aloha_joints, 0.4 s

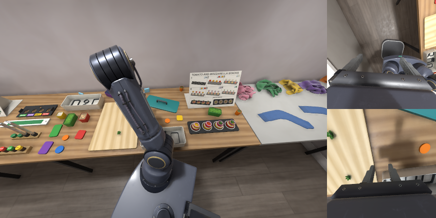R joints -9 28 -63 119 21 33 5, 292 -435 872, 0 0 -100, -93 -36 0, 40. L joints 68 -13 66 81 -8 103 -5, 335 271 1248, 0 0 -100, 0 -100 0, 110. Torso joints 516. Base. Head -70 52. Camera -3 -71 1523, 21 -58 -79, -94 -34 0
[1.190, -0.234, 1.148, 1.419, -0.141, 1.800, -0.083, 1.00, -0.154, 0.486, -1.100, 2.080, 0.366, 0.580, 0.089, 0.36, 0.516, 0.000, 0.000, 0.000, -1.224, 0.907]

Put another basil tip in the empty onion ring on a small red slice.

[1.189, -0.235, 1.146, 1.420, -0.140, 1.800, -0.084, 1.00, -0.342, 0.651, -1.028, 2.022, 0.451, 0.596, 0.321, 0.36, 0.517, 0.000, 0.000, 0.000, -1.222, 0.906]
